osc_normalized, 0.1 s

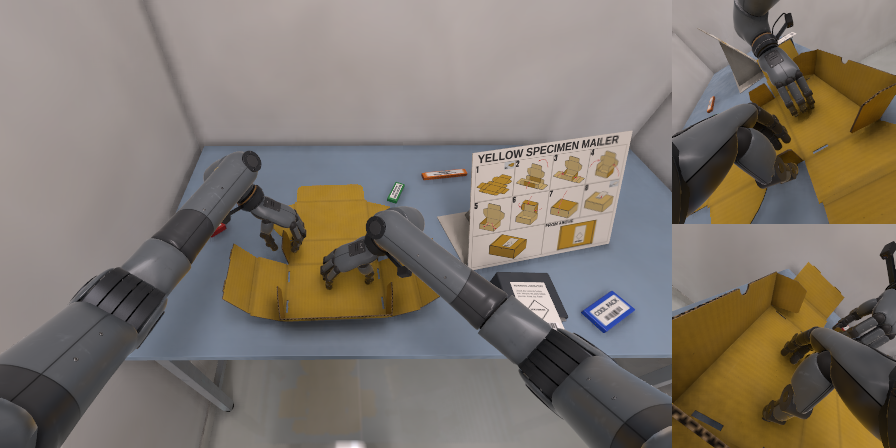R 527 -31 798, 1 1 -100, -4 100 1, 77, tips 17 -1 123, 28 95 124, 6 92 124, -17 94 121. L 599 130 846, -17 -1 -98, -5 100 0, 31, tips 16 -23 123, 26 -71 125, 6 -70 125, -15 -71 121. Base. Head 0 50. Camera 124 0 1493, 64 0 -76, 0 -100 0

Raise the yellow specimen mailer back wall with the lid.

[0.000, 0.000, 0.000, 0.000, 0.000, 0.000, -0.65, 0.000, 0.000, 0.000, 0.000, 0.000, 0.000, 0.000, 0.006, 0.000, 0.000, 0.000, 0.000, 0.008, 0.002, 0.001, 0.000, 0.000, 0.000, 0.53, 0.000, 0.000, 0.000, 0.000, 0.000, 0.000, 0.000, 0.006, 0.000, 0.001, 0.007, 0.000, 0.000, 0.000, 0.000, 0.000, 0.000]
